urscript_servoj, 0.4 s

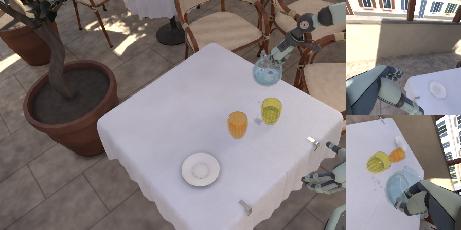R joints 158 33 -28 89 -9 -32 -68, 496 -507 192, -1 -26 -97, 90 43 -12, 0, tips 13 32 105, 18 42 105, 3 42 106, -11 50 101. L joints 161 24 64 99 71 -20 58, 505 96 438, 46 -58 -67, -58 -77 27, 81, tips 13 10 103, 18 -89 104, 3 -89 105, -11 -90 102. Torso joints 623. Camera 695 454 1060, 19 -62 -76, -98 -10 -16
servoj([2.7542, 0.5832, -0.4880, 1.5503, -0.1612, -0.5554, -1.1784]) # right
rq_move(255) # right
set_thumb([0.013, 0.032, 0.105]) # right
set_index([0.018, 0.042, 0.105]) # right
set_middle([0.003, 0.042, 0.106]) # right
set_ring([-0.011, 0.050, 0.101]) # right
servoj([2.8062, 0.4174, 1.1211, 1.7275, 1.2427, -0.3517, 1.0128]) # left
rq_move(0) # left
set_thumb([0.013, 0.010, 0.103]) # left
set_index([0.018, -0.089, 0.104]) # left
set_middle([0.003, -0.089, 0.105]) # left
set_ring([-0.011, -0.090, 0.102]) # left
set_torso([0.623])

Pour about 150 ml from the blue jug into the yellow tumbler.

servoj([2.7462, 0.5438, -0.4505, 1.5797, -0.1326, -0.5430, -1.1177]) # right
set_thumb([0.016, 0.050, 0.097]) # right
set_index([0.017, 0.031, 0.101]) # right
set_middle([0.003, 0.038, 0.103]) # right
set_ring([-0.010, 0.049, 0.101]) # right
servoj([2.8060, 0.4198, 1.1205, 1.7287, 1.2423, -0.3510, 1.0120]) # left
